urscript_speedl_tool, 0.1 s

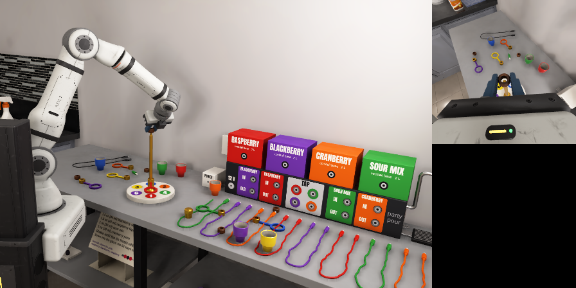R -257 358 1546, -42 65 63, 83 0 56, 26. Base. Camera 1518, 1 26 97, 100 -5 0

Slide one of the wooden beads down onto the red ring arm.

speedl(in_tool([-0.037, 0.000, 0.039, 0.00, 0.00, 0.00]), a=5)
rq_move(254)
set_base([0.000, 0.000, 0.00])
